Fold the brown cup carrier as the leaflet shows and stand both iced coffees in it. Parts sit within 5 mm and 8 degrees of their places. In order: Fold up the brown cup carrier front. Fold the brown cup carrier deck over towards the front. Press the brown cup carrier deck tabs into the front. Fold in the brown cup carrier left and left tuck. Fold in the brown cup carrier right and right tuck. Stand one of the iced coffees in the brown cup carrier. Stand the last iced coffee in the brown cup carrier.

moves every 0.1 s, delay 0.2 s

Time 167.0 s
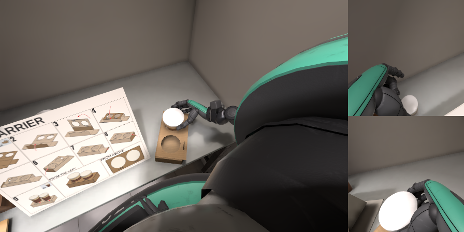C555 R512625337422559478472499596074t513500624i520591626m503588626r487583622l473584611e589587248 L397564314532592523537511408072t516513623i515395624m506457574r490460566l478461560e395568208 E464554

Rt501496500i500504500m500505500r500506500l500506498
Rt501489499i501507501m501513500r500515500l499514495
Rt501489499i501514498m501515500r500517500l498517494
Rt501494499i501509498l499513495
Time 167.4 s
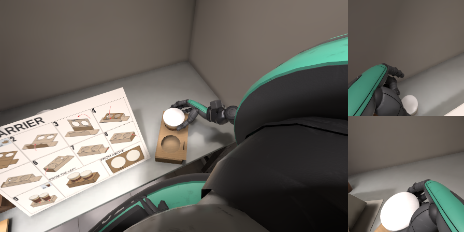C555 R512625337422559478472499596082t514497624i520595626m503592626r487588622l474586610e589587248 L397564314532592523537511408072t516513623i515395624m506457574r490460566l478461560e395568208 E464554

Ri501503499r500507499
Rl499506497
hold
R508490502r500501500
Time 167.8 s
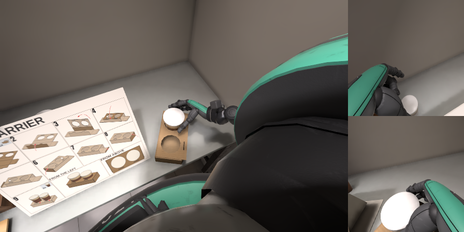C555 R512625337422559478472499596096t515489623i521605624m504605626r487605621l472601604e589587249 L397564314532592523537511408072t516513623i515395624m506457574r490460566l478461560e395568208 E464554

R518477505
R521467506
R518464505
R515462504
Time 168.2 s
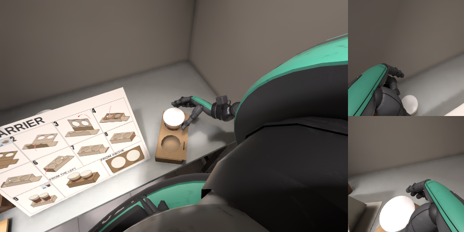C555 R516619338422559478472499596096t515489623i521605624m504605626r487606621l472604603e591585248 L397564314532592523537511408072t516513623i515395624m506457574r490460566l478461560e395568208 E464554

R514462504
R509473502
R504488501
hold
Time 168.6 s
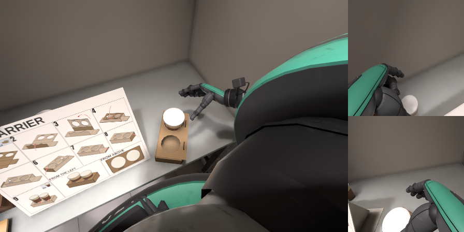C555 R522603340422559478472499596096t515489623i521605624m504605626r487606621l472604603e597580249 L397564314532592523537511408072t516513623i515395624m506457574r490460566l478461560e395568208 E464554

hold
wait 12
B500501499
B498504494
B495510484
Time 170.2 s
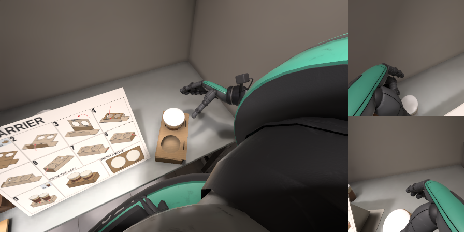C555 R523603340422559478472499596096t515489623i521605624m504605626r487606621l472604603e597580249 L397564314532592523537511408072t516513623i515395624m506457574r490460566l478461560e395568208 E464554

B492517472
B490524460
B487530450
B485536442
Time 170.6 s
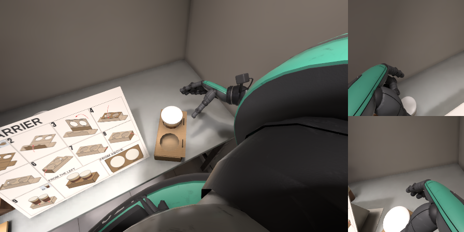C555 R522603340422559478472499596096t515489623i521605624m504605626r487606621l472604603e596580246 L397564314532592523537511408072t516513623i515395624m506457574r490460566l478461560e394568208 E464554

B483541434
B483544428
B482547424
B481549422
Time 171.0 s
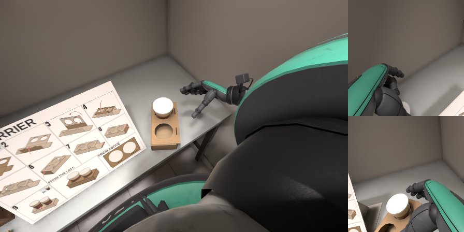C555 R522603340422559478472499596096t515489623i521605624m504605626r487606621l472604603e596580244 L397564314532592523537511408072t516513623i515395624m506457574r490460566l478461560e393568209 E464554

B480549421
B481547422
B482546426
B483543431
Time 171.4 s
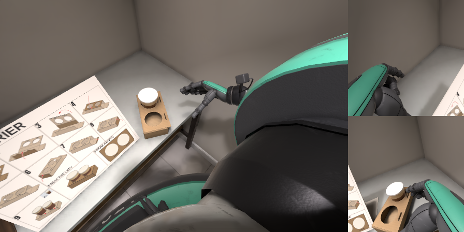C555 R523602340422559478472499596096t515489623i521605624m504605626r487606621l472604603e596580245 L397564314532592523537511408072t516513623i515395624m506457574r490460566l478461560e393568210 E464554

B484538438
B486533446
B489527456
B491520467
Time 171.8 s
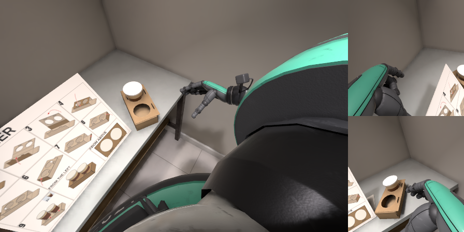C555 R523602340422559478472499596096t515489623i521605624m504605626r487606621l472604603e597580246 L397564314532592524537511408072t516513623i515395624m506457574r490460566l478461560e394568209 E464554

B494513478
B497506489
hold
hold
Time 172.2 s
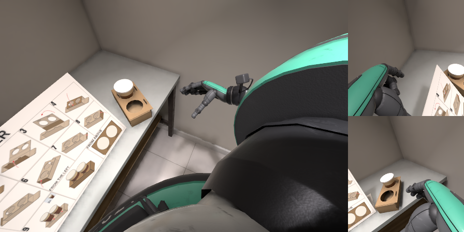C555 R523602340422559478472499596096t515489623i521605624m504605626r487606621l472604603e597580249 L397564314532592524537511408072t516513623i515395624m506457574r490460566l478461560e395568209 E464554

hold
hold
hold
hold
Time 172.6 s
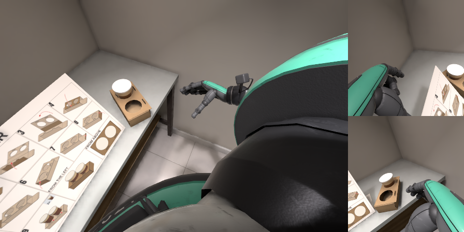C555 R522603340422559478472499596096t515489623i521605624m504605626r487606621l472604603e597580249 L397564314532592523537511408072t516513623i515395624m506457574r490460566l478461560e395568208 E464554

E504499
E523495
E554489
E587482
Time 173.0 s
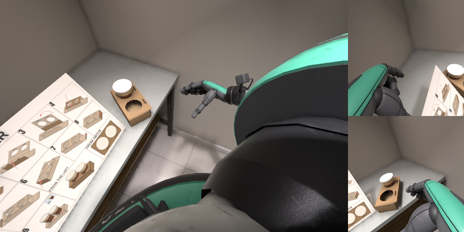C555 R523603340422559478473499596096t515489623i521605624m504605626r487606621l472604603e597580248 L397564315532592523536511407072t516513623i515395624m506457574r490460566l478461560e395568209 E464554

E608478
E609477
E589482
hold
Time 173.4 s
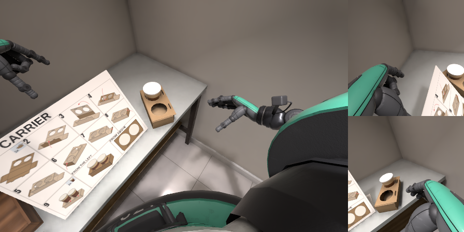C552 R556603327419559505505499600096t515489623i521605624m504605626r487606621l472604603e596581216 L428565344538592512504511401072t516513623i515395624m506457574r490460566l478461560e392568245 E484550

hold
hold
hold
hold
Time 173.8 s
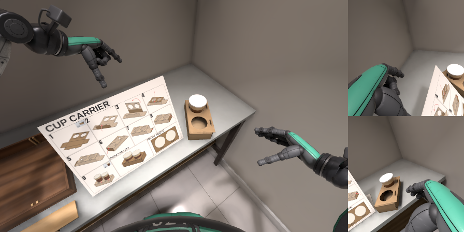C549 R576604311423559524529499596096t515489623i521605624m504605626r487606621l472604603e588582194 L457566358539592502480511403072t516513623i515395624m506457574r490460566l478461560e397569271 E498547

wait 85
Lt500501499i500497499m500499502
Lt500508496i502490495m499493517r500501506l500500502
Lt498516491i504482489m498466537r498486535l500498521
Lt498519488i505482488m498436536r495448548l496472543
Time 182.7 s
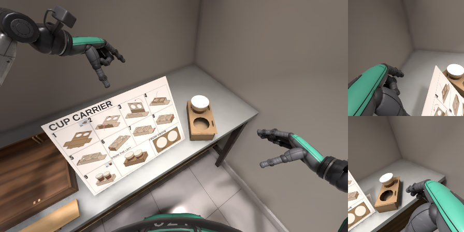C549 R577604310423559525530499595096t515489623i521605624m504605626r487606621l472604603e588582193 L457566359539592502479511403077t516515622i516391622m506455580r490460567l478461560e398569272 E498547

Lt499515488i504486489m499426515r496421532l491431533
Lt501509492i502492493m500451498r500427502l490422503
Lm500477493l494447483
Lt501501498m500490495r501483492l500478483
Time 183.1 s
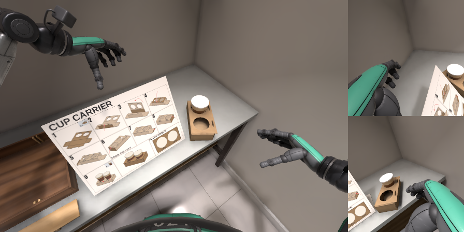C549 R577604310423559525530499595096t515489623i521605624m504605626r487606621l472604603e588582193 L457566359539592502479511403096t514535608i521371609m504379613r486386613l470398602e398569272 E498547

L499500500t500499500i500503502m500498500r500497500l502496496
L485503501499498497500t500493506i500509507m500506506r500506506l503508508
L464507503498496493500t500488509i500513510m500512509r500513510l502510510
L449510504497495490500t500489509i500512509m500512509r500513509l501510509
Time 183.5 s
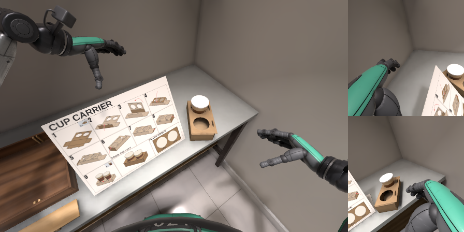C549 R576604310423559525530499595096t515489623i521605624m504605626r487606621l472604603e588582193 L456566359541591502480511403096t515534608i521374610m504373611r487373608l471380589e397569271 E498547

L444510504497495489500t500491506i500511508m500511508r500511507l501505504
L444510505497494489500i500505503m500504503r500505503l500504503
L445510505497494490500t500496502i500504502m500504502r500503502
L446511505497494490500t500496503
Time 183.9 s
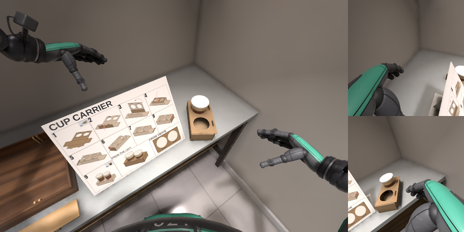C549 R577604310423559525530499595096t515489623i521605624m504605626r487606621l472604603e588582193 L437569360552585502488509401096t515523617i521386620m504386621r487386618l472390598e393570264 E498547

L447512504497495490500t500497501i500505502m500504501
L447516504497494489500t500506496i500500501m500500501
L449520504497494489500t500501499i500499500m500499500
L457530502497495490500t500498501m500499500
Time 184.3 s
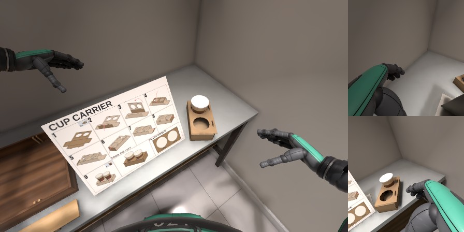C549 R577604310423559525530499595096t515489623i521605624m504605626r487606621l472604603e588582193 L413575362565576503498506400096t515519619i521390622m504390623r488388619l472391599e391570259 E498547

L468539500497496492500t502496503
L482548498498496494500t501498501
L493552497499497496500t499499500
L499554495499498497500t499499500
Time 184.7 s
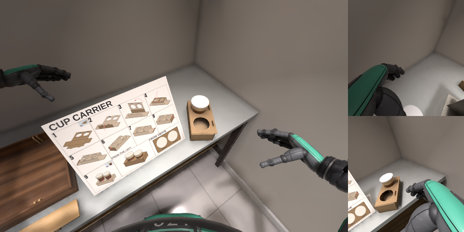C549 R577604310423559525530499595096t515489623i521605624m504605626r487606621l472604603e588582193 L400590363574567505505502400096t516518620i521389621m504389623r488388619l472391599e393573259 E498547

L501553495499498497500
L501539496
L501518499
hold
